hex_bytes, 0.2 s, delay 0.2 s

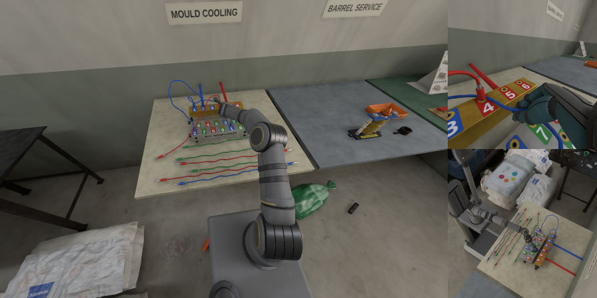R 23 564 738, -35 77 54, 83 0 56, 0, tips 13 35 105, 21 42 105, 6 40 106. Base. Head -9 52. Camera 674, 0 78 62, 100 0 0

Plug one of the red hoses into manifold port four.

8468157CF81482B7F2FFF800800800800800800800800800800800800800800
